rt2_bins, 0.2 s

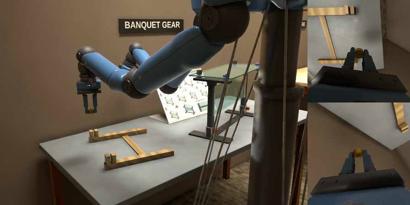R 534 -613 236, 45 -1 -89, 1 100 -1, 26. L 555 -184 217, 0 0 -100, 95 32 0, 25. Base. Camera 165 887 532, 11 -96 -25, -99 -11 -2

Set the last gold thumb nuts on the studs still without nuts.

0 104 108 145 128 128 149 254 127 118 146 127 128 144 254 128 128 128
